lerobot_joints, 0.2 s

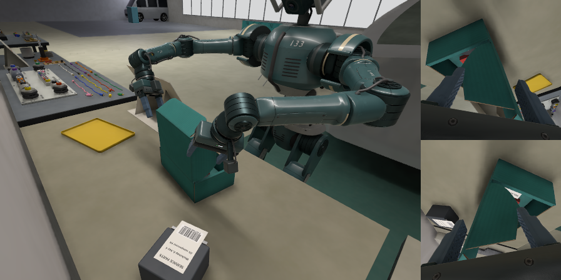R joints 86 41 -88 72 -63 71 -99, 565 -164 205, 1 57 -82, -82 -47 -33, 74. L joints 86 40 -88 71 -62 72 -100, 568 161 205, 0 -57 -82, 82 -47 33, 75. Torso joints 429. Base. Camera 857 576 554, -51 -69 -51, -82 58 3
{"right_j1.pos": 85.5, "right_j2.pos": 41.3, "right_j3.pos": -87.5, "right_j4.pos": 72.3, "right_j5.pos": -62.6, "right_j6.pos": 71.3, "right_j7.pos": -99.4, "right_grip.pos": 68, "left_j1.pos": 85.8, "left_j2.pos": 40.3, "left_j3.pos": -88.0, "left_j4.pos": 70.9, "left_j5.pos": -61.9, "left_j6.pos": 71.6, "left_j7.pos": -100.1, "left_grip.pos": 68, "t1.pos": 428.5, "forward.pos": 0.0, "left.pos": 0.0, "turn_left.pos": 0.0}

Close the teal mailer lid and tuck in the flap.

{"right_j1.pos": 85.7, "right_j2.pos": 40.3, "right_j3.pos": -87.5, "right_j4.pos": 71.9, "right_j5.pos": -62.8, "right_j6.pos": 71.0, "right_j7.pos": -98.6, "right_grip.pos": 68, "left_j1.pos": 85.9, "left_j2.pos": 39.5, "left_j3.pos": -88.0, "left_j4.pos": 70.8, "left_j5.pos": -62.1, "left_j6.pos": 71.2, "left_j7.pos": -99.3, "left_grip.pos": 68, "t1.pos": 428.5, "forward.pos": 0.0, "left.pos": -0.2, "turn_left.pos": 0.0}
